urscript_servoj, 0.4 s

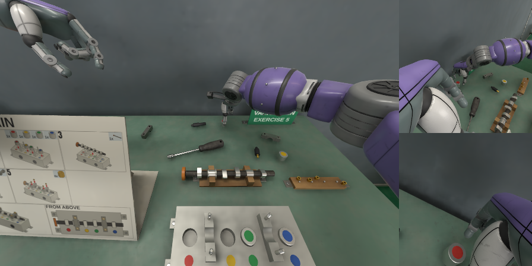R joints 121 25 -100 70 60 -62 66, 698 -119 48, -1 0 -100, 99 -17 -1, 33, tips 15 14 124, 15 80 125, 6 44 74, -10 40 66. L joints 106 52 -26 86 115 -103 19, 461 224 341, -41 -49 -77, -77 64 0, 25, tips 15 -19 125, 15 -75 125, 6 -43 74, -10 -40 66. Torso joints 371. Base. Head 0 42. Camera 187 0 416, 74 0 -67, 0 -100 0
servoj([2.1112, 0.4282, -1.7539, 1.2202, 1.0508, -1.0795, 1.1528]) # right
rq_move(167) # right
set_thumb([0.015, 0.014, 0.124]) # right
set_index([0.015, 0.080, 0.125]) # right
set_middle([0.006, 0.044, 0.074]) # right
set_ring([-0.010, 0.040, 0.066]) # right
servoj([1.8451, 0.9093, -0.4455, 1.5026, 2.0109, -1.8052, 0.3330]) # left
rq_move(189) # left
set_thumb([0.015, -0.019, 0.125]) # left
set_index([0.015, -0.075, 0.125]) # left
set_middle([0.006, -0.043, 0.074]) # left
set_ring([-0.010, -0.040, 0.066]) # left
set_torso([0.371])
set_base([0.000, 0.000, 0.0000])
set_head([-0.0012, 0.7389])

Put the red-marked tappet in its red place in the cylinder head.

servoj([2.1034, 0.4062, -1.7995, 1.1748, 1.0572, -1.0246, 1.1613]) # right
set_thumb([0.015, 0.013, 0.124]) # right
set_ring([-0.010, 0.041, 0.066]) # right
servoj([1.8633, 0.9053, -0.4460, 1.4966, 2.0119, -1.8127, 0.3403]) # left
set_middle([0.006, -0.043, 0.075]) # left
set_torso([0.367])
set_head([-0.0022, 0.7375])
